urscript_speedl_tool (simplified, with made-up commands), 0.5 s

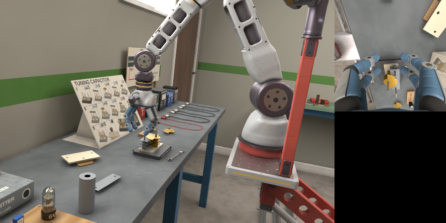R -70 310 1036, 0 100 2, -93 0 38, 45, tips 19 -31 147, 18 31 146, -18 31 146, -18 -31 147. Base. Camera 442, 2 22 97, 100 -9 0

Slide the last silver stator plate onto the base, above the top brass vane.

speedl(in_tool([0.231, -0.003, 0.069, 0.00, 0.01, 0.11]), a=5)
rq_move(161)
set_thumb([0.000, 0.000, 0.000])
set_index([0.000, 0.000, 0.000])
set_middle([0.000, 0.000, 0.000])
set_ring([0.000, 0.000, 0.000])
set_base([0.000, 0.000, 0.000])
